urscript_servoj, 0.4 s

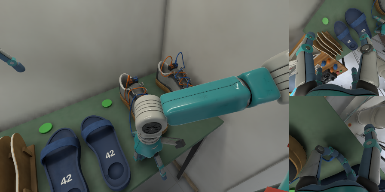R joints 19 28 -63 90 30 -75 -29, 290 -169 3, 0 0 -100, 2 100 1, 0, tips 0 -5 112, 83 0 118, 0 7 113, -89 0 115. L joints 74 30 -69 84 -101 89 -23, 479 88 312, 0 0 -100, 0 -100 0, 126, tips 0 73 123, 73 0 123, 0 -73 123, -73 0 123. Torso joints 665. Base. Head -36 44. Camera 142 -48 463, 58 -42 -70, -59 -81 0
servoj([0.3270, 0.4817, -1.0931, 1.5776, 0.5191, -1.3044, -0.5047]) # right
rq_move(255) # right
set_thumb([0.000, -0.005, 0.112]) # right
set_index([0.083, 0.000, 0.118]) # right
set_middle([0.000, 0.007, 0.113]) # right
set_ring([-0.089, 0.000, 0.115]) # right
servoj([1.2860, 0.5244, -1.2031, 1.4728, -1.7663, 1.5571, -0.4011]) # left
rq_move(0) # left
set_thumb([0.000, 0.073, 0.123]) # left
set_index([0.073, 0.000, 0.123]) # left
set_middle([0.000, -0.073, 0.123]) # left
set_ring([-0.073, 0.000, 0.123]) # left
set_torso([0.665])
set_base([0.000, 0.000, 0.0000])
set_head([-0.6286, 0.7754])

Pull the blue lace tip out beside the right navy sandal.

servoj([0.3300, 0.4791, -1.0916, 1.5692, 0.5293, -1.3073, -0.5109]) # right
rq_move(224) # right
set_thumb([0.000, -0.015, 0.112]) # right
set_index([0.096, 0.000, 0.109]) # right
set_middle([0.000, 0.014, 0.111]) # right
set_ring([-0.098, 0.000, 0.107]) # right
servoj([1.2861, 0.5248, -1.2029, 1.4736, -1.7663, 1.5573, -0.4006]) # left
